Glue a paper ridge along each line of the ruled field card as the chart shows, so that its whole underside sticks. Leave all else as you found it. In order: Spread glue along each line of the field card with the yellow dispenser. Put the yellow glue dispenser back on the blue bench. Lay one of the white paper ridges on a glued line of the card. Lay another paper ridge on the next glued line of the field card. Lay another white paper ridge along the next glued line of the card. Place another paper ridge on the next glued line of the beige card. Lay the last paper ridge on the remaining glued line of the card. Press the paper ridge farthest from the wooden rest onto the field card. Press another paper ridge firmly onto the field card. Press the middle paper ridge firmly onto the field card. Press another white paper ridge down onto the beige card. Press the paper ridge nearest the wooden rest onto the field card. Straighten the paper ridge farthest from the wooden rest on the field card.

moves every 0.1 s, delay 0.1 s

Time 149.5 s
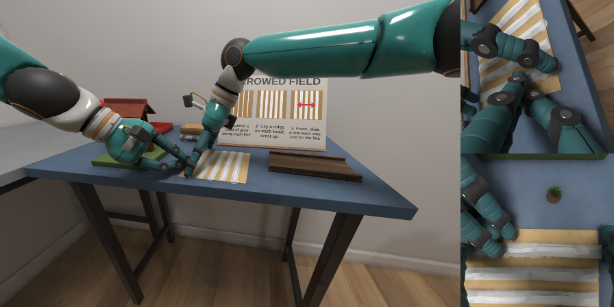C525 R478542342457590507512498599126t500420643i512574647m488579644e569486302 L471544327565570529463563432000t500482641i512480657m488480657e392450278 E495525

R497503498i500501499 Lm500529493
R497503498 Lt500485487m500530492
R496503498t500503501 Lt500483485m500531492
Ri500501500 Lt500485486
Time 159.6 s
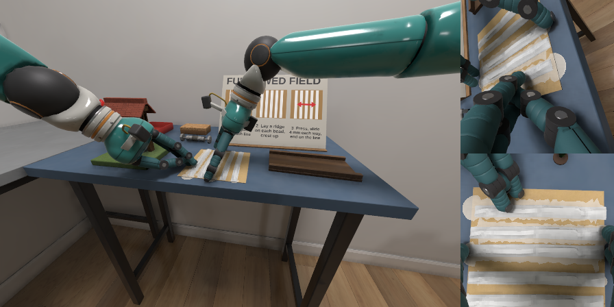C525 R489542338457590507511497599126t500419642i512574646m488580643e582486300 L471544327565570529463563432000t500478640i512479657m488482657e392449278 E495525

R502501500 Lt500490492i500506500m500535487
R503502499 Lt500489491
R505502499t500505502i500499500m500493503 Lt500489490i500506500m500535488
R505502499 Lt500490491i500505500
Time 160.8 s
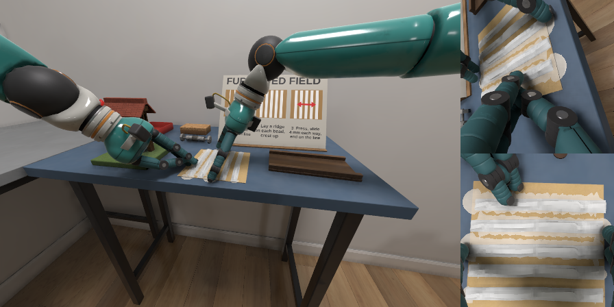C525 R490542338457590507511497599126t500418642i512575645m488579644e583486299 L471544327565570529463563432000t500479640i512478657m488482657e392449278 E495525

Ri500501500m500496502 Lt500488490i500503499
Lt500487490m500531489
Rt500502501 Lt500485488
Rt500505503i500498501m500494503 Lt500489492i500504500m500531488
Rt500503501i500499500m500497501 Lt500487491i500504500m500530489
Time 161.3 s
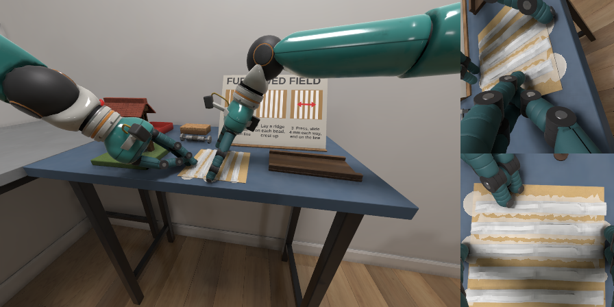C525 R490542338457590507511497599126t500418642i512576646m488579644e583486300 L471544327565570529463563432000t500478640i512478657m488483656e392449278 E495525

Rt500500499i500500499m500500499 Lt500488491m500531488
R500501501t500498499i500503499m500502499 Lt500490492i500503500m500516495
Rt500497498i500505498m500503498 Lt500489491i500504500m500505499
R500497500t500496497i500505497m500504497 Lt500489490m500502500
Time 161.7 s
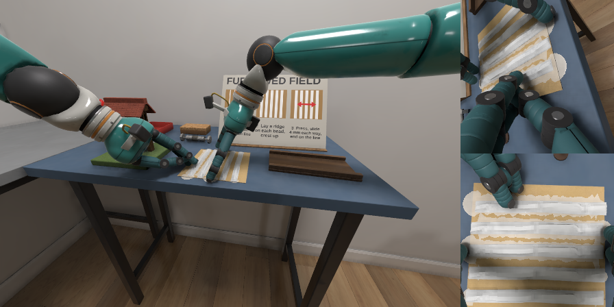C525 R490542338457590507511498599126t500417641i512578645m488581643e583486300 L471544327565570529463563432000t500477640i512476658m488481656e392449278 E495525

R502493499t500493495i500509494m500507495 Lt500491492i500504500m500503500
R508493499t500495496m500505496 Lm500504500
R516498497t500497498 Lm500506500
R517503497 Lt500492493i500507499m500504501
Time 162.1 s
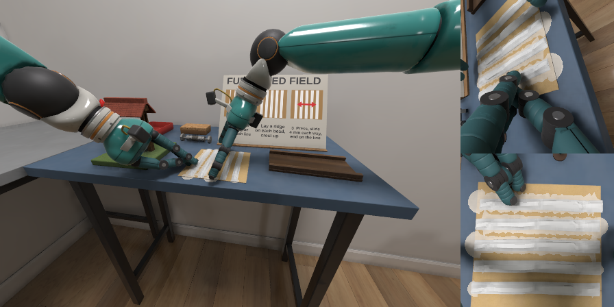C525 R495540337457590507512497599126t500411636i512586639m488587638e586484299 L471544327565570529463563432000t500477640i512474658m488478657e392449278 E495525

R510506499e508499497 Lt500490491i500507498m500506500
R503506500t500501501 Lt500490492m500507499
R500504500 Li500504498m500505499
Lt500490493i500505499m500507498
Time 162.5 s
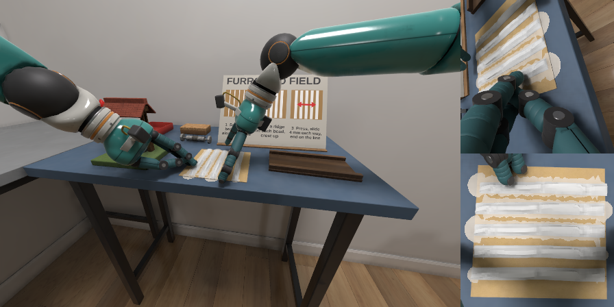C525 R496542336457590507512497599126t500411637i512587639m488587638e589485298 L471545327565570529463563432000t500476639i512477656m488477657e392449278 E495525

Lt500492494m500509497
Li500505500
R500498501 Lt500493495i500505500m500506498
R501494502 Li500507499m500506499
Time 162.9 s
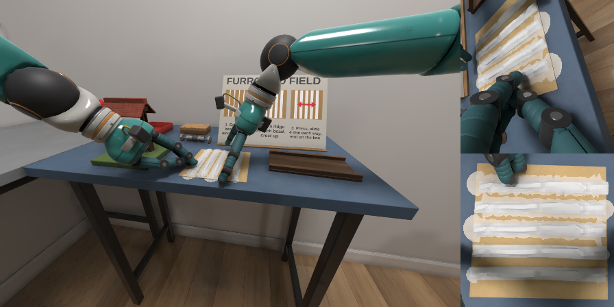C525 R496542336457590507511498599126t500412637i512587639m488587638e589484298 L471545327565570529463563432000t500475639i512476657m488478656e393449278 E495525

R501495503 Lt500493494i500505499m500504500
R501503502 Li500506499m500505500
R500506501 Li500506499m500505500
R500504500 Lm500506499
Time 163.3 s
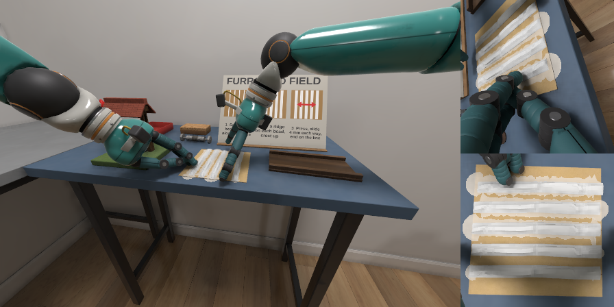C525 R497542337457590507511497599126t500412637i512587639m488587638e589485298 L471545327565570529463563432000t500475639i512476657m488477657e393449279 E495525

Li500507498
Li500505499m500505499
R500501500
Lt500493495i500505500
Lm500505499
R500501500 Lm500505498
Li500507500m500505499
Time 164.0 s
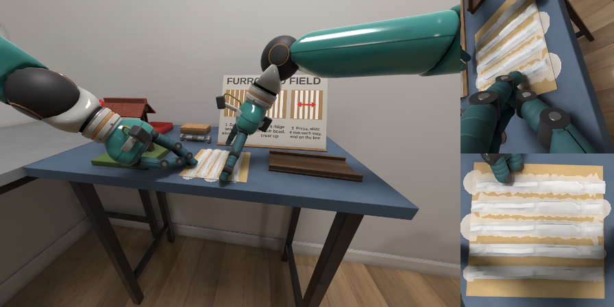C525 R497542337457590507512497599126t500412637i512587639m488587638e589485298 L471545327565570529463563432000t500474639i512475657m488477656e393449278 E495525

hold
Lt500494494i500506499
Lt500490491i500506499m500505500
Rt500505503i500496503m500498502 Lt500494494i500505499
Rt500506504i500495504m500490507 Lt500492493i500505499m500505500
Ri500495504 Li500506498
Rt500504503i500494504m500495503 Lt500492494
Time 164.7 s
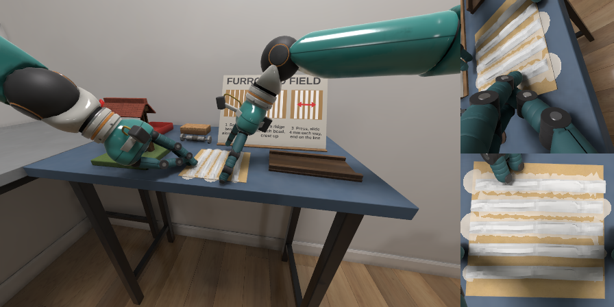C525 R497543337457590507511497599126t500417641i512583642m488581643e589485298 L471545327565570529463563432000t500475639i512476656m488477656e393449278 E495525

Rt500504502i500494503m500496502 Lm500505499
Rt500501501i500496502m500498501 Li500505499
Rt500503501i500496501m500496502 Lt500492494m500506498
Li500506500m500505499
Rt500505502i500496502m500494503 Lm500505499
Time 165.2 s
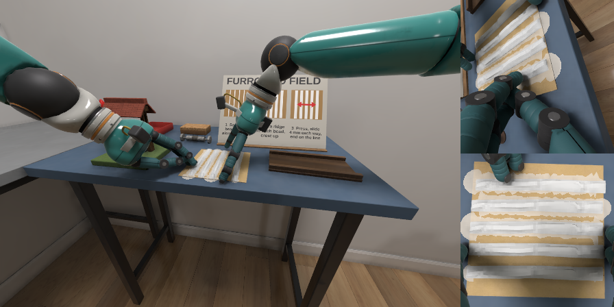C525 R497542337457590507511498599126t500418641i512576645m488580643e589485298 L471545327565570529463563432000t500474639i512475656m488477656e393450279 E495525

Ri500498501 Lt500494495i500506500m500505499
Rt500505503i500497502m500493504 Lt500495496
R500502500t500505503m500492503 Lt500495495
Rt500506503i500497501m500492503 Lt500494494i500506499
R499502500t500505502i500499500m500494502 Lt500494494m500506500
R497502500t500504502 Lt500492493i500508498
R496502501i500502500 Lt500494494i500506499
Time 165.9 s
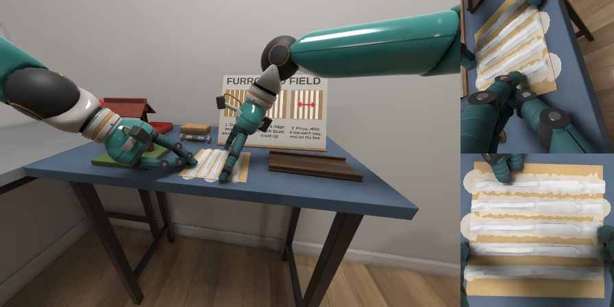C525 R496542337457590507511498599126t500419642i512572647m488580644e588485298 L471545327565570529463563432000t500474639i512476656m488477656e393450279 E495525

R496502501t500503502m500495503 Li500505499m500505500
Rt500503501i500502499 Li500505499
hold
R502502500m500495502 Li500505500m500508498
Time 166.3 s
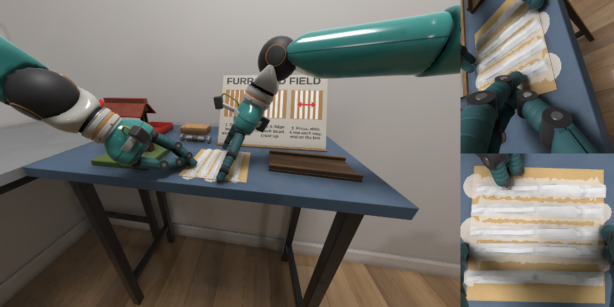C525 R495542337457590507511498599126t500418642i512574646m488580644e587485298 L471545327565570529463563432000t500475638i512477656m488477657e393449278 E495525

R503502500 Lt500493495
R504502499 Lm500511497
R505502499 Lm500507498
R505502499 Lt500491493i500505499m500505499
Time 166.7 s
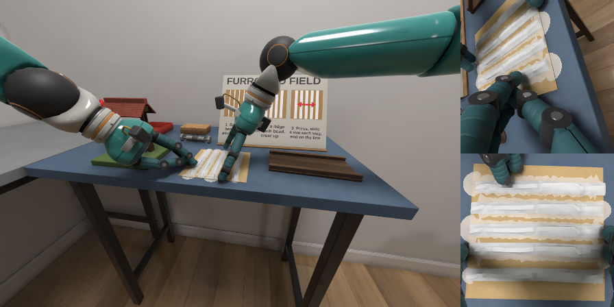C525 R497543337457590507512497599126t500418642i512575646m488580644e589485297 L471545327565570529463563432000t500475639i512476656m488478656e393450279 E495525

R505502499 Lt500492493
Lm500505500
Lt500492493
R499502501 Li500506499
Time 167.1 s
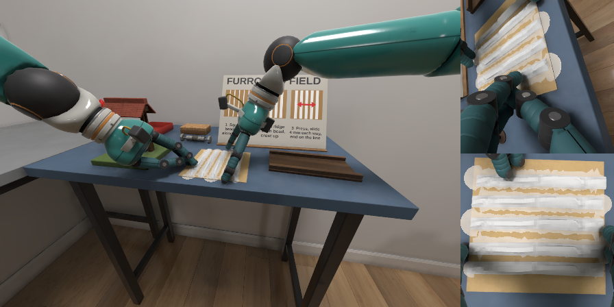C525 R498543337457590507511497599126t500418642i512575646m488580644e590485297 L471545327565570529463563432000t500474638i512476656m488476656e393450279 E495525

R498502501 Lm500505499
R497501501 Li500506498
R497501501
Li500506499
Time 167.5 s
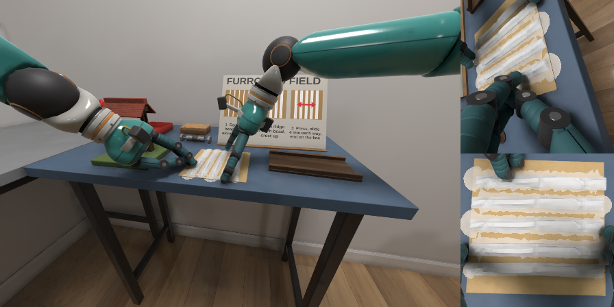C525 R497543337457590507511498599126t500418641i512575646m488580644e589485297 L471545327565570529463563432000t500474638i512476655m488477656e393450279 E495525

Lt500492494
Lm500506499
Li500506500
Rt500502501m500497501 Lt500493494m500506498
R499501500t500501500m500499500 Li500506500
R499500500t500499500i500501500m500501500
Rt500498499i500502500m500502499 Lm500506499
R500499500t500497498i500504498m500503498 Lm500506500
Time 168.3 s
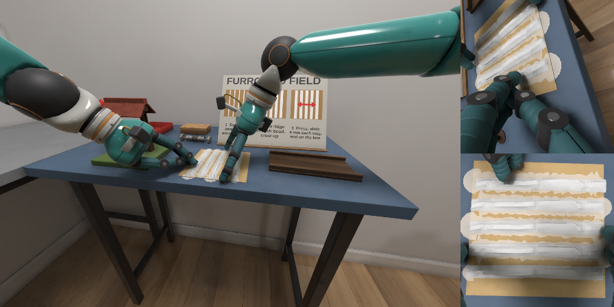C525 R497542337457590507511498599126t500416641i512576646m488581643e589485297 L471545327565570529462563432000t500473638i512475656m488477655e393449279 E495525

R501496500t500496497i500505498m500504497
R504493499t500494495i500511492m500507495 Li500506499m500506500
R511495498t500496497i500510493m500505496 Lm500506500
R517500497t500498499i500507495 Li500506498m500506500
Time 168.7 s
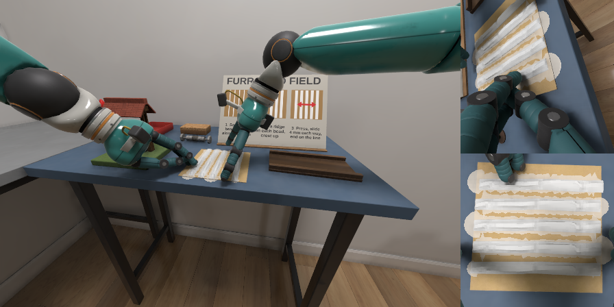C525 R499540337457590507512497599126t500412637i512584640m488587639e591484297 L471545327565570529463563432000t500474638i512475656m488476656e393449278 E495525

R513504497
R506506499 Li500506499m500505500
R500505500 Lm500505499
Rt500501500m500499500 Li500506500
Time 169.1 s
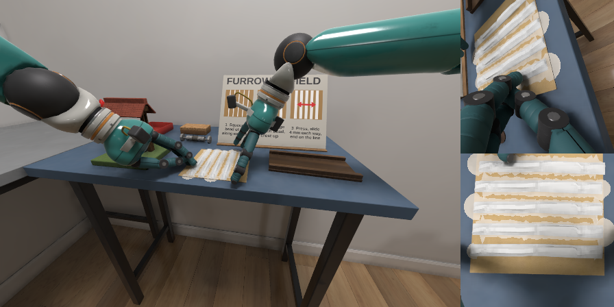C525 R502542336457590507512497599126t500411637i512587638m488588638e594485295 L470545327565570529463563432000t500474638i512476655m488476656e392449278 E495525

R500501500
Li500506500
Rt500504503i500495503m500497502 Lm500506499
Rt500510507i500489507m500490507 Lt500493495m500506498
Rt500501501i500497502m500500501 Li500506499
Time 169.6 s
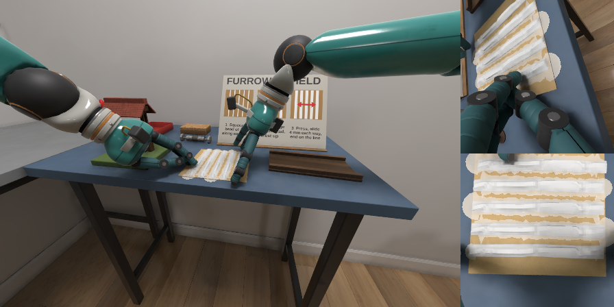C525 R502543336457590507512497599126t500417641i512582642m488582641e594485295 L471545327565570529463563432000t500473639i512475656m488477655e393449278 E495525

Rt500501501i500498501m500500501 Lt500493494
Rt500504502i500496502m500495503 Lm500506500
Rt500505503i500496503m500494504 Lt500495495i500507498
Rt500505503m500494504 Lt500495495
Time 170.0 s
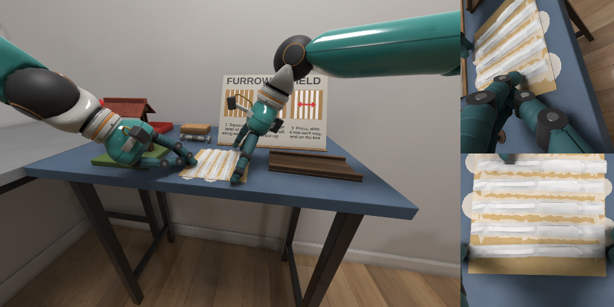C525 R502542336457590507512497599126t500419642i512579644m488581643e594485295 L471545327565570529463563432000t500474638i512476656m488476656e393449279 E495525

R500501500t500501500i500501499m500498501 Lm500506500
R500502500t500503501i500499499m500495501 Lt500493493
R499502500
R498502501t500505503i500497502m500494503 Li500506500m500505499
R497501501 Lt500492494m500506499
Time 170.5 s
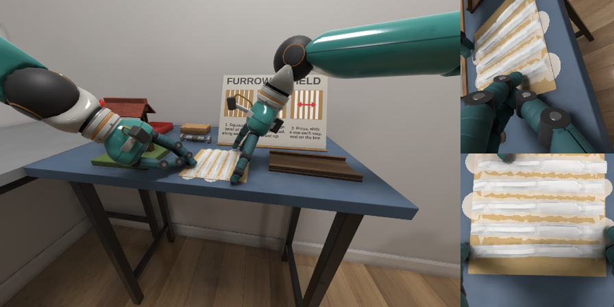C525 R502543336457590507512497599126t500419642i512577644m488581642e593485295 L471545327565570529463563432000t500474638i512476655m488476656e393449278 E495525

R497501501i500498501 Lm500508498
Rt500505502m500493503 Li500506500m500506498
Lt500493494i500506499
R501502500 Lt500494495i500506499m500505499
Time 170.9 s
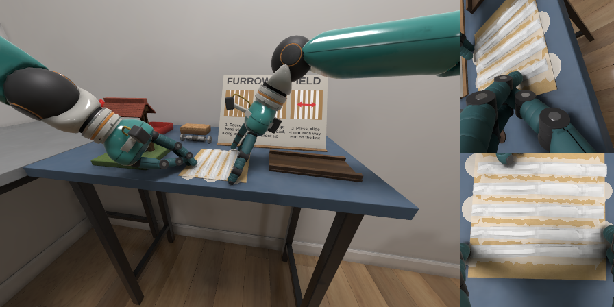C525 R501543336457590507511498599126t500420643i512575645m488581643e593485296 L471545327565570529463563432000t500473638i512475656m488477655e393450279 E495525

R503502500t500503502i500501500m500494503 Lm500506500
R505501499t500503501i500502500
R506501499t500502501m500495503 Lt500495495i500506499m500506500
R505502499m500495502
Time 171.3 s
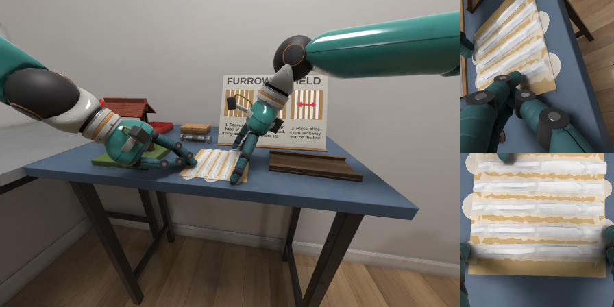C525 R503543336457590507512497599126t500419642i512577645m488581643e594485295 L471545327565570529463563432000t500474638i512476656m488476656e393450279 E495525

R504502500t500504502i500498501m500493503 Lt500494495
R503501500t500505503m500492503 Lm500505499
Rt500506503i500497501
R500502500 Lt500494496
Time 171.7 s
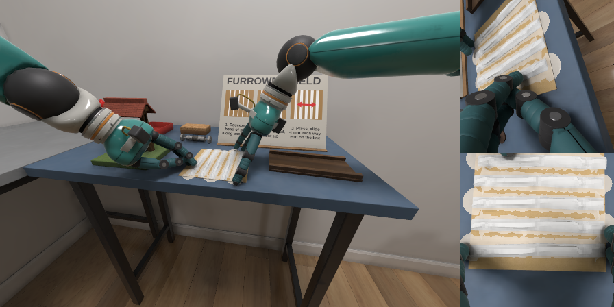C525 R504543335457590507511497599126t500419643i512575646m488581643e595485295 L471545327565570529463563432000t500474638i512476656m488476656e393450279 E495525

R498502501 Li500506500m500505499
R497502501 Lt500494495
R497502501t500504502i500501500m500494503 Lt500491491
Rt500503501i500502499 Lt500493493i500506500m500506500
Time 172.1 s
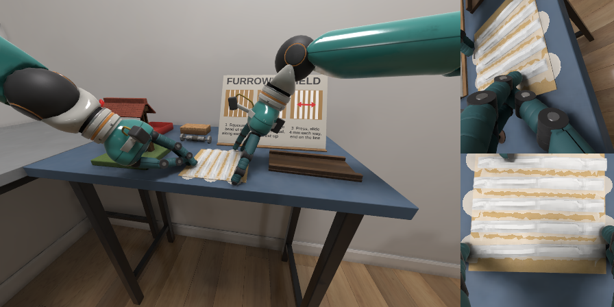C525 R503543336457590507511498599126t500419643i512575646m488581643e594485295 L470545327565570529463563432000t500474638i512475656m488476655e393450279 E495525

Lt500494495
Ri500502499m500494503 Lt500493494i500506499
Rt500505502i500499500m500492503
Rt500506503m500492504 Li500507498m500506499
Ri500498501 Lt500493494i500505499m500505499
R500501500500501500500t500505502m500492503 Li500505499m500505498
Rt500504502i500501500m500493503 Li500505499
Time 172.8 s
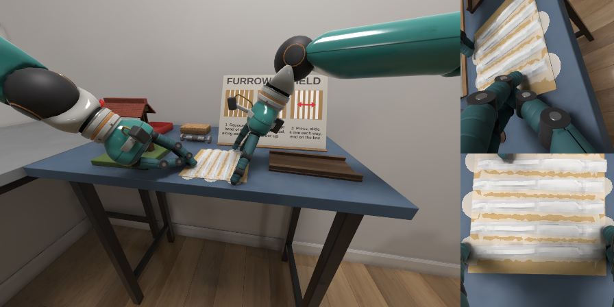C525 R503543336457590507512497599126t500420643i512575645m488581643e594485295 L471545327565570529463563432000t500474638i512476656m488476656e393450279 E495525

R500502500500501500500t500503501 Lt500493495
Rt500502501i500502499m500494502 Li500506499m500506499
hold
R500501500t500502501m500496502 Li500506499m500506500
R500500500t500501500i500499500m500499501 Lt500494494
Rt500499500i500499500m500501500 Lt500495495i500506498m500506500
R500499501t500498499i500502499m500502499 Lt500496496i500506499
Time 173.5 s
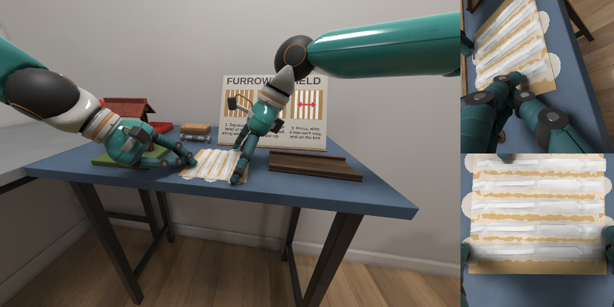C525 R503543336457590508513497599126t500418642i512575645m488582642e594485295 L471545327565570529463563432000t500474638i512476655m488476656e393449279 E495525

Rt500496498i500504498m500503498 L500500500t500495496
R497495501t500496497i500506497m500505497e498494503 L500496500499500499500i500506500
R493492501t500494495i500509495m500505496 L500492500498499498500
R485493503i500508495m500503497 L501492500496496495500m500505499
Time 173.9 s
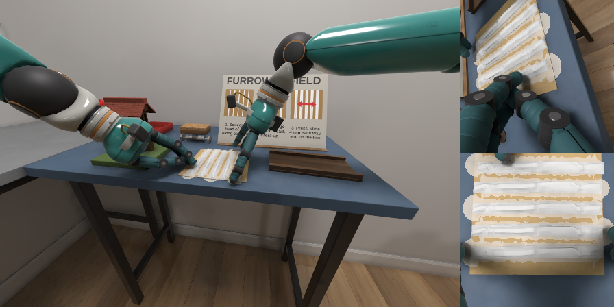C525 R501540336457590508513497599126t500413638i512583641m488587639e593483296 L471543327566570528465562430000t500474639i512476656m488477656e393448278 E495525

R476497505500499500500t500497498 L501494501494493491500i500505500e497503498
R471500506t500499500 L501498500492492489500e494508497
R471500507 L501499501492492489500
R472501506 L500502499493494492500i500506500
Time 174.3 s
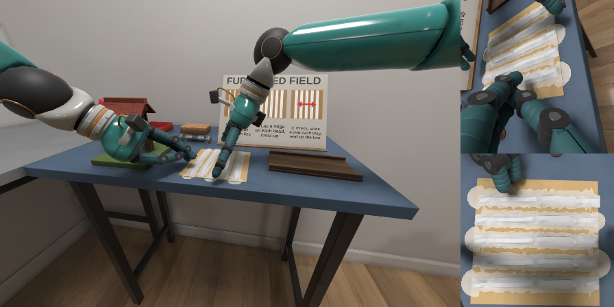C525 R490540338457590507512498599126t500411637i512586639m488587638e583484300 L471542327572563528480558421000t500474639i512476656m488477655e390451277 E495525

R472499506500499500500t500501500 L500502500496496494500t500494495m500505500
R474501506 L501505500498498497500t500494494i500506500
R478503505 L500506500i500505500m500505501
R487506503 L500504500i500506499
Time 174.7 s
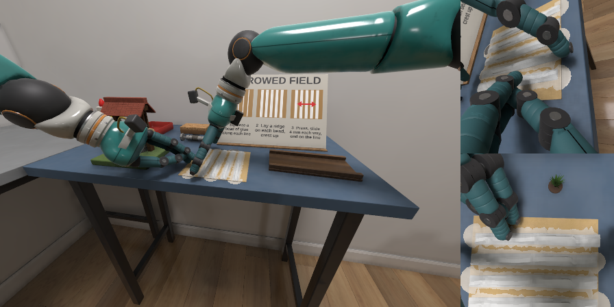C525 R479540341457590507511498599126t500412637i512587639m488588638e572485303 L471543327574561529487555418000t500475639i512476657m488477656e389454277 E495525

R495508501 Li500505499m500504500
hold
Li500504499m500503499
Lm500504499
